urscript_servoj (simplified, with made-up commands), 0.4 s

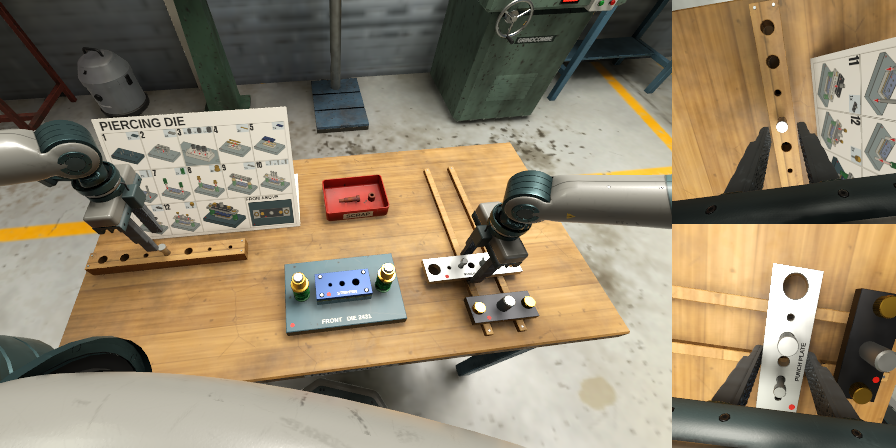R joints 85 44 -117 114 -108 64 -33, 506 -237 29, 0 0 -100, -95 -31 0, 58. L joints 98 86 -121 124 77 -70 -32, 392 488 103, 0 0 -100, 95 31 0, 38. Torso joints 856. Base. Head 12 56. Camera 124 16 689, 55 11 -83, 20 -98 0
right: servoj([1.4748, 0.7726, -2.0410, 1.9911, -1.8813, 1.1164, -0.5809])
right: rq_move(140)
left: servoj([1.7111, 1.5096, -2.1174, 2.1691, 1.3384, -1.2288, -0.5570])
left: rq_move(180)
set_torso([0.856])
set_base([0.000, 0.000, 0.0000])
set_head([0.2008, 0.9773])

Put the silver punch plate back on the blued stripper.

right: servoj([1.5229, 0.7838, -2.0391, 2.0280, -1.8461, 1.1414, -0.5752])
right: rq_move(161)
left: servoj([1.7098, 1.5127, -2.1188, 2.1708, 1.3350, -1.2261, -0.5574])
set_torso([0.857])
